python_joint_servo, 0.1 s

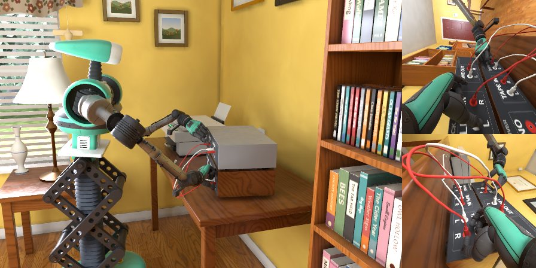R joints 77 55 -117 83 -131 -37 160, 563 -180 824, 76 31 -56, -3 89 45, 14, tips 17 26 106, 17 67 108, 7 43 74, -10 40 66, -21 39 59. L joints 26 21 -24 109 53 -55 -73, 554 28 962, 73 -17 -66, 3 97 -22, 62, tips 15 6 125, 15 -100 125, 6 -43 74, -10 -40 66, -22 -39 60. Torso joints 275. Base. Camera 315 -1656 1380, 12 97 -22, 99 -12 0
right.servo_j([1.343, 0.958, -2.044, 1.442, -2.290, -0.643, 2.788])
right.gripper.move(0.014)
right.move_thumb(0.017, 0.026, 0.106)
right.move_index(0.017, 0.067, 0.108)
right.move_middle(0.007, 0.043, 0.074)
right.move_ring(-0.010, 0.040, 0.066)
right.move_little(-0.021, 0.039, 0.059)
left.servo_j([0.461, 0.365, -0.413, 1.904, 0.925, -0.954, -1.267])
left.gripper.move(0.062)
left.move_thumb(0.015, 0.006, 0.125)
left.move_index(0.015, -0.100, 0.125)
left.move_middle(0.006, -0.043, 0.074)
left.move_ring(-0.010, -0.040, 0.066)
left.move_little(-0.022, -0.039, 0.060)
torso.move(0.275)
base.move(0.000, 0.000, 0.000)

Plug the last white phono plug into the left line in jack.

right.servo_j([1.372, 1.006, -2.056, 1.495, -2.306, -0.632, 2.797])
right.gripper.move(0.018)
right.move_thumb(0.017, 0.024, 0.106)
right.move_index(0.016, 0.070, 0.108)
left.servo_j([0.454, 0.391, -0.385, 1.989, 0.896, -1.002, -1.186])
left.gripper.move(0.046)
left.move_thumb(0.015, -0.005, 0.121)
left.move_index(0.015, -0.087, 0.121)
left.move_middle(0.006, -0.044, 0.074)
left.move_little(-0.021, -0.039, 0.059)
